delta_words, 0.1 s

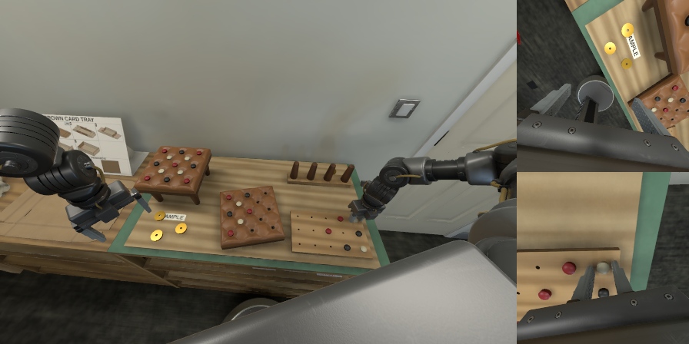R 411 696 350, 0 100 0, 99 0 12, 32. L -367 462 223, 0 100 0, 71 0 70, 110. Base. Head -16 49. Camera 746, 0 75 66, 100 0 0

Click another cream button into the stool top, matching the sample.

R right 0 close 32 L right 0 B500500500
